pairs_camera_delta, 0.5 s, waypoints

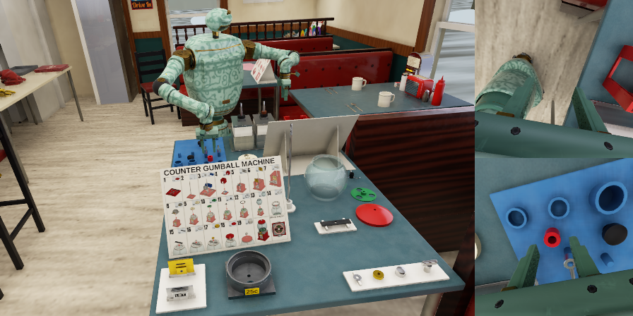R -146 -40 1636, 5 88 47, -99 10 -8, 44. L 293 -380 1994, 5 88 46, 12 46 -88, 56. Base. Camera 778, -4 -89 -46

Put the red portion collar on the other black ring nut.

R: position x=+5 y=+32 z=+17 rotation rx=-0.3 ry=+0.1 rz=-0.3 | L: position x=+0 y=+0 z=+0 | base forward=+0 left=+0 turn_left=+0.0
